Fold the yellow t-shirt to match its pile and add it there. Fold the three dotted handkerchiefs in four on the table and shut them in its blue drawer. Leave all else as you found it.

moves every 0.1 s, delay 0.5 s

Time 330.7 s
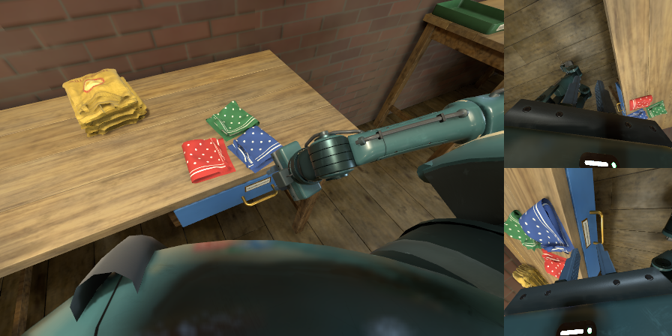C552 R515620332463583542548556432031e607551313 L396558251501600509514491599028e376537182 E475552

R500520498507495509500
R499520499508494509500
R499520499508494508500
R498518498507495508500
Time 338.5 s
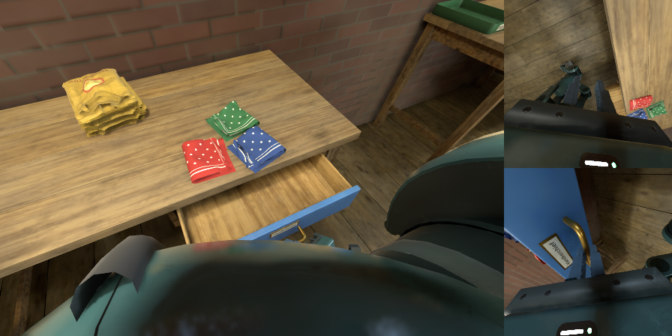C552 R523650300432553551525582449010e610572299 L396559251501600509514491599028e376537181 E475552

R505498486
hold
hold
R501498494
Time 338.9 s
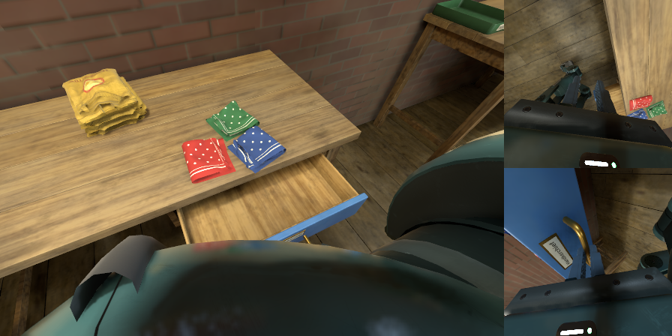C552 R526650295432553552525582449010e611572297 L396559251501600509514491599028e376537181 E475552

hold
R501498494499500500510
R500499496
R500500498
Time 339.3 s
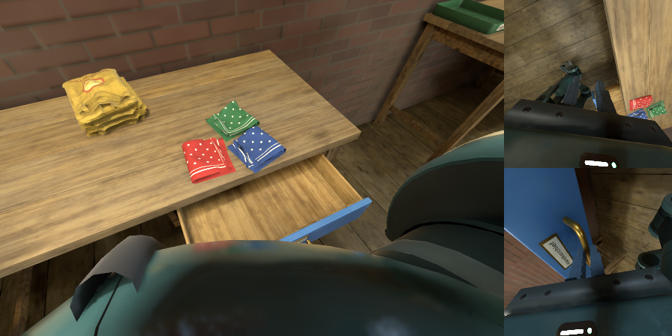C552 R527650293432552552525582449010e611572296 L396559251501600509514491599028e376537181 E475552

R500501503
R500501503499500500510
hold
R501499500
R505497497
R511495494
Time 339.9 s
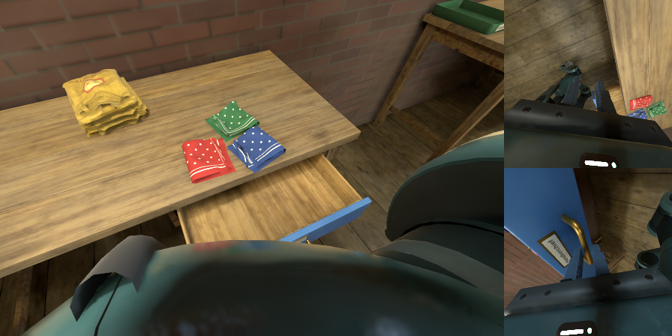C552 R527651292432553551525582448020e611572297 L396559251501600509514491599028e376537181 E475552

R515492493
R517489495
R519487502
R521486510
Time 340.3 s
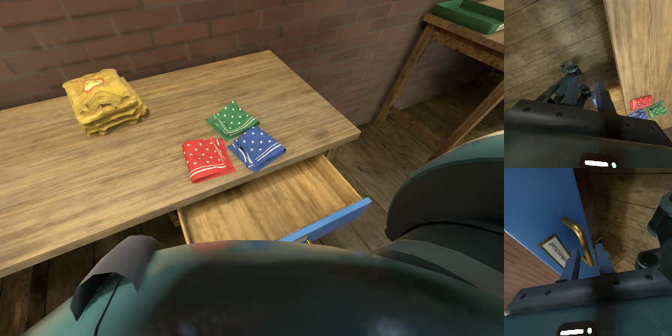C552 R528650292432553551525581447030e612571296 L396559251501600509514491599028e376537181 E475552

R524484515
R527483518
R527483519
R524483518
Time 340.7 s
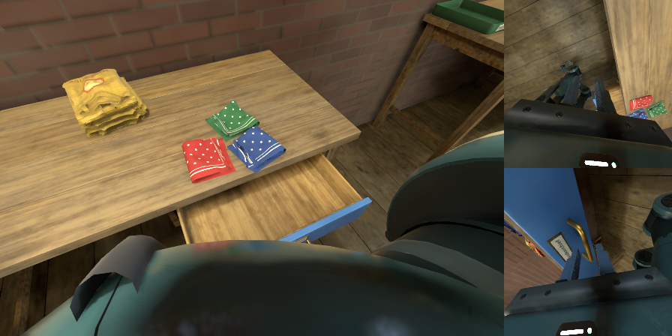C552 R536646291432554551525581447030e616564295 L396559251501600509514491599028e376537181 E475552

R514489511
hold
hold
R500501500
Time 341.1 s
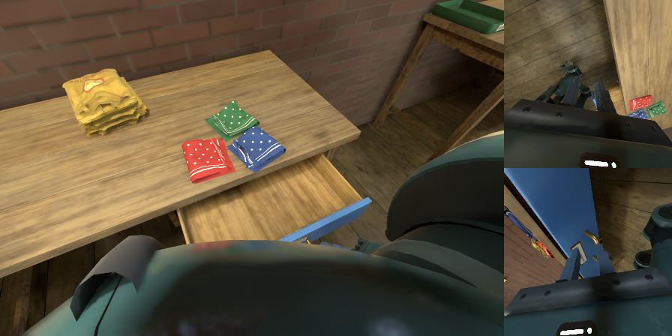C552 R546639297432554550525581447030e621547293 L396559251501600509514491599028e376537181 E475552

R502499502
R510492510500501496500
R517485519501502492500
R520481526501502490500e504460483
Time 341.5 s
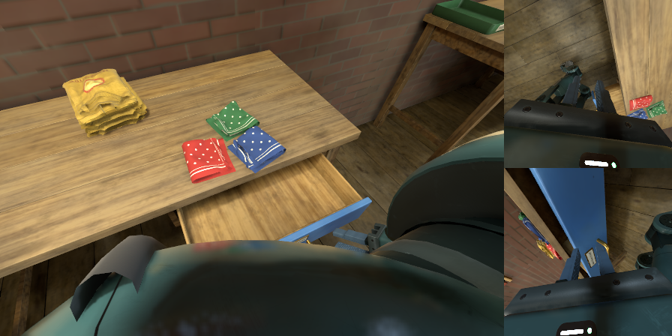C552 R551635301432553551525581447030e622542292 L396559251501600509514491599028e376537181 E475552

R520480529500501490500
R517481529500502490500
R513482529500502490500
R508483527500502490500
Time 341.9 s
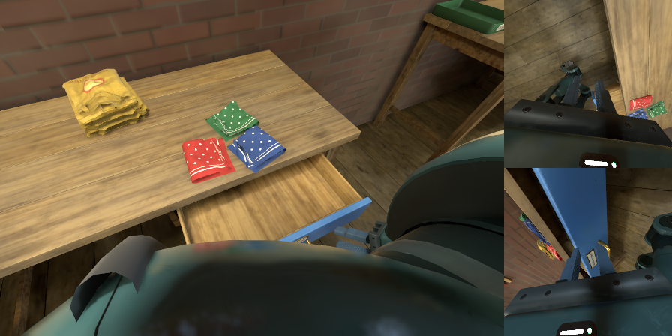C552 R554633304435556551528580447030e623534290 L396559251501600509514491599028e376537181 E475552

R502485524500503490500
R497487521497507493500
R493489518493511496500
R491489517491514498500
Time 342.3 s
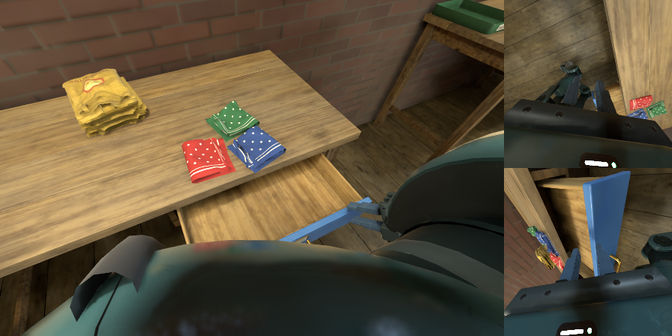C552 R563623318448566553540574446030e623519282 L396558251501600509514491599028e376537182 E475552

R491490517491515498503
R490490517492514498500
R489490517492514497500
R488490517492514497500
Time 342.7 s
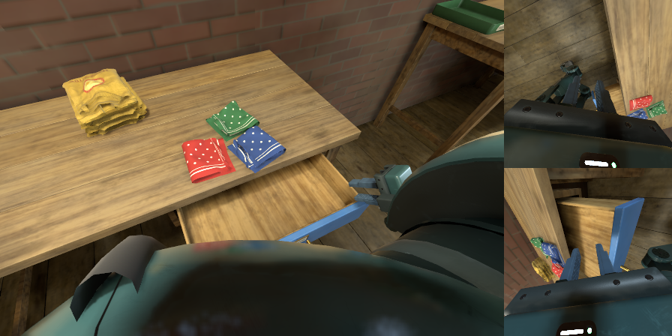C552 R562618327459573554543568441030e620513283 L396558251501600509514491599028e376537182 E475552

R488491517492514498500
R488491518492515498500
R487491517492514498500
R486492516492514499500e464480524
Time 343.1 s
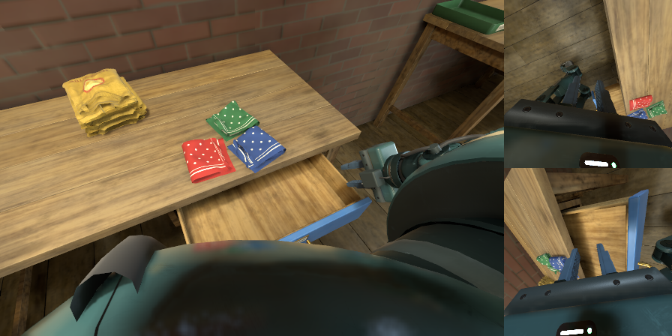C552 R557613334472581551531558425033e613507293 L396558251501600509514491599028e376537182 E475552

R486493516492514499500e460479522
R485495516492514498500e464486519
R486496515492514498503e472494516
R487497514491514498500e480500514
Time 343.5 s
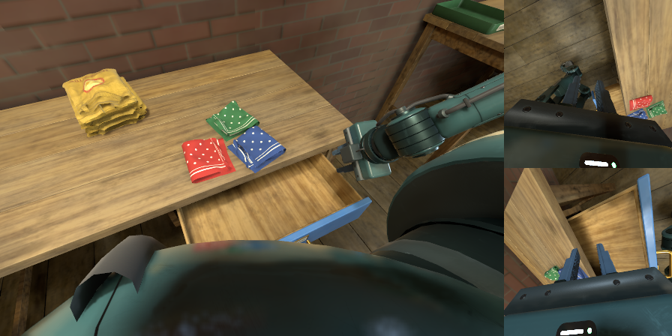C552 R551609342488589544513545412033e603501304 L396558251501600509514491599028e376537182 E475552

R487498513491514498500e486507514
R487500513492512501500e496513512
R487500512494511503500e504517510
R487500512494512504500e505519510
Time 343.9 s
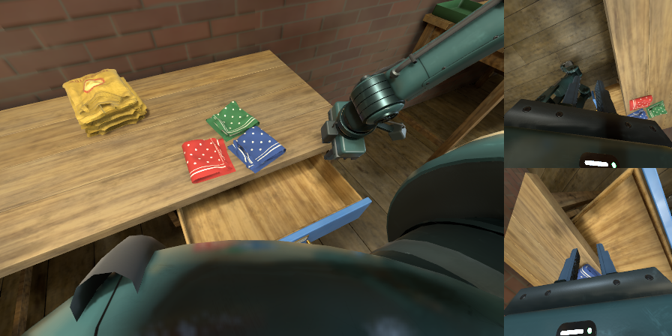C552 R546607349498594535497535406033e587495313 L396559251501600509514491599028e376537181 E475552

R486501512494512504500e502519510
R486501511494511503500e496514510
R485501511494511504500
R484501510494511504500
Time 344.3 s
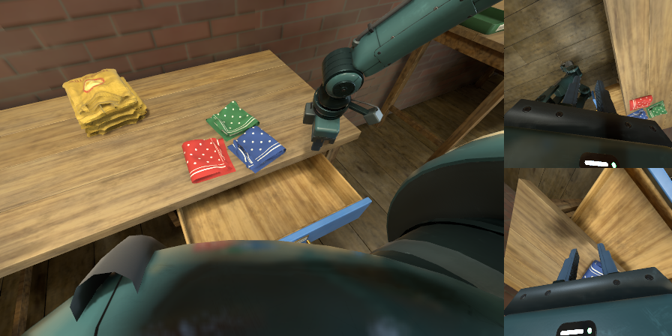C552 R539606355504598521476522405036e584500318 L396559251501600509514491599028e376537181 E475552

R485502510494511503500
R484502510494510504500
R484503510494511504500
R484504509494511503500
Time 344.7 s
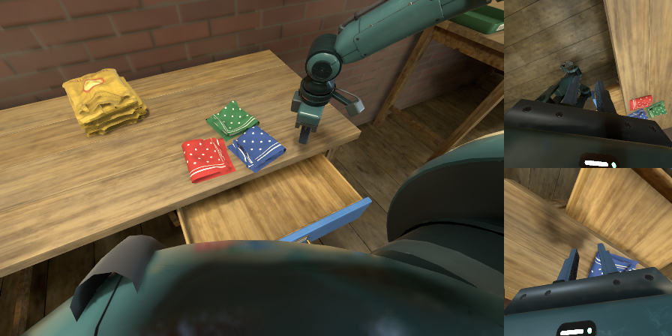C552 R533606360502599512461512409036e582506323 L396558251501600509514491599028e376537181 E475552

R483504509495511504500
R483504508495511504500
R484505508494511503503
R483507508494511503500
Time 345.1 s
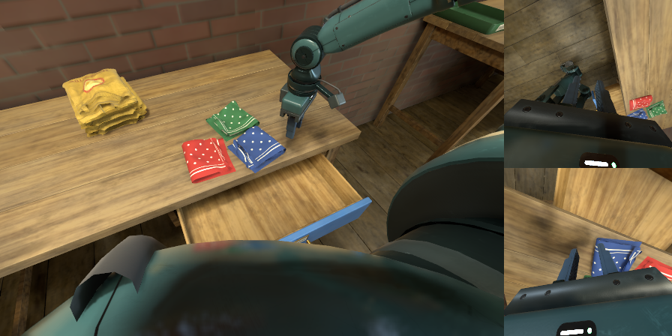C552 R526607364497600502446500416036e577510327 L396559251501600509514491599028e376537182 E475552

R484507506495510504500
R490504504497506503500
R497501502499502501500
R500500500
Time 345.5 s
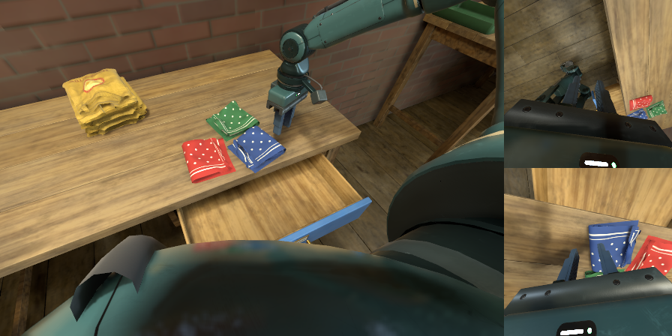C552 R518609369491599493431489429038e571515331 L396558251501600509514491599028e376537182 E475552

hold
hold
hold
hold
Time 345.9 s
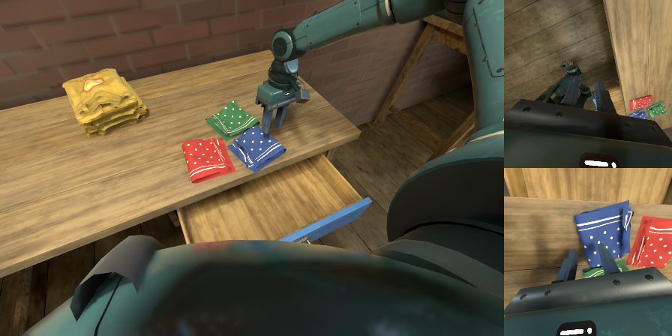C552 R513611370487598488425482437039e568519333 L396559251501600509514491599028e376537182 E475552

R502498501
R506496503501501499500
R511494505502502498500
R515491506502502498500
R519488508502503498500e508489494
R523486509502503497500
R527483509503504497500
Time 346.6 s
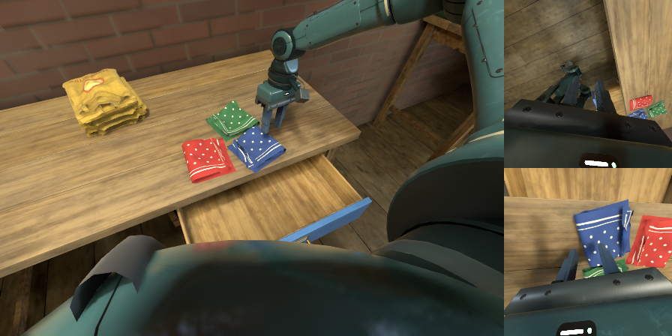C552 R514610371487598489425483437039e569518333 L396559251501600509514491599028e376537182 E475552

R531482509504505497500
R535481508503505496500e516485488
R537479507503506496500e516484486
R539478505503507496500e520487484
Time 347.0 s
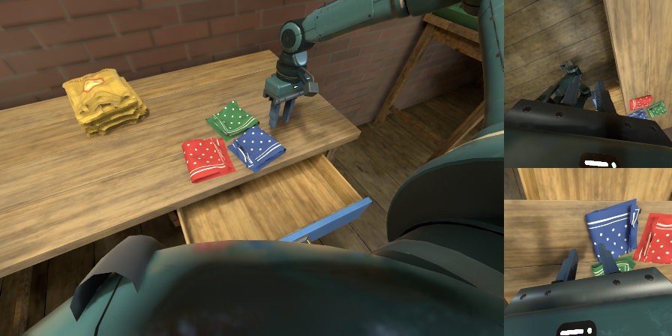C552 R521606374489599493422487439039e573514330 L396558251501600509514491599028e376537182 E475552

R542479502503507497500e523489482
R543480499502508498500e524490480
R542482496502508498500e524493480
R541484493501509498500e525495478
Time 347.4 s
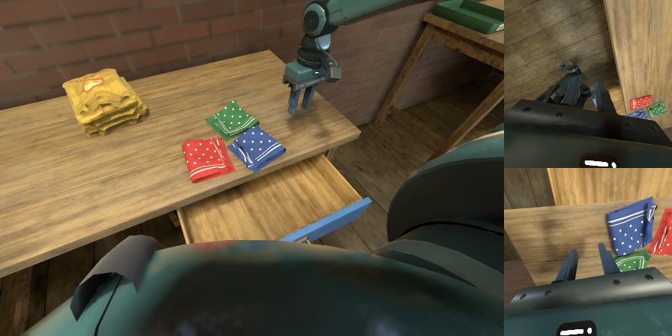C552 R538596378495600499416495446039e581508325 L396559251501600509514491599028e376537181 E475552

R540487490501509499500e526498478
R538491487500508500500e526501477
R535494484499508501500
R530498482498507502500
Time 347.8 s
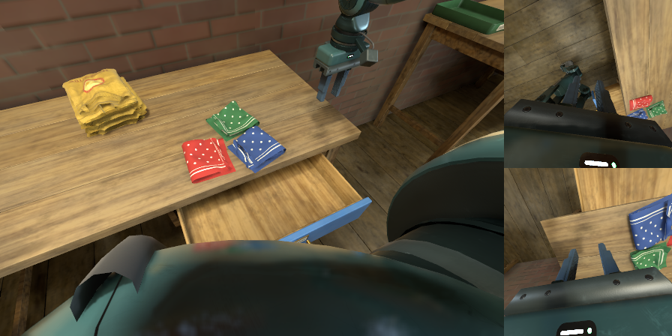C552 R557587378498600503410500456039e592504316 L396558251501600509514491599028e376537182 E475552

R524502481498506502500
R519506480497505503500e521516481
R513509480496504504500e521521483
R507512481496503505500e518523486
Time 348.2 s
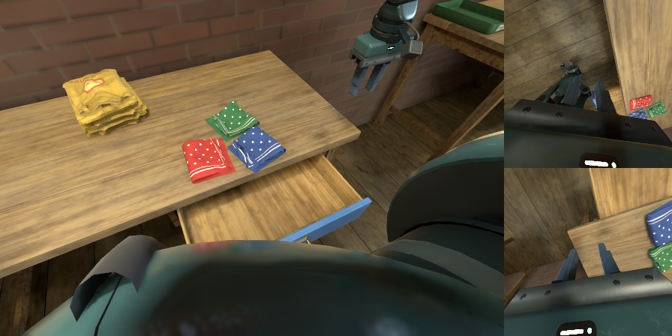C552 R572583373498600504406500467039e604505305 L396559251501600509514491599028e376537181 E475552

R500513482497502505500e515522488
R494514483496500505500e513525491
R489513485496498505500e510527496
R485513487497497505500e507527499
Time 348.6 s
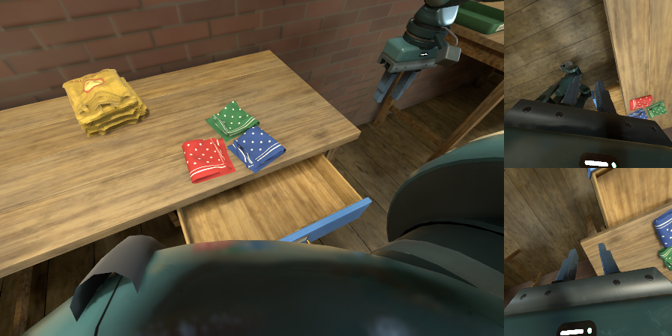C552 R582584365493600501403494476039e614511296 L396559251501600509514491599028e376537182 E475552

R480512488497496504500e505527501
R477510490497494504500e502527505
R475508492498493504500e500524507
R474507493498493503500e498520508
